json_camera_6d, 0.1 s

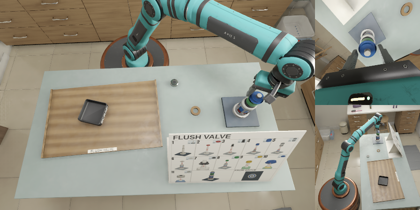R 384 -34 672, 3 37 93, -93 -34 16, 60. Base. Camera 1688, -3 -37 -93
{"arm": {"position": [0.384, -0.034, 0.672], "rotation": [-0.372, 0.867, -0.332, -0.928, -0.336, 0.164], "gripper": 0.060}, "base": [0.000, 0.000, 0.000]}

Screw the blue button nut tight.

{"arm": {"position": [0.385, -0.033, 0.672], "rotation": [0.294, 0.887, -0.356, -0.955, 0.282, -0.087], "gripper": 0.060}, "base": [0.000, 0.000, 0.000]}
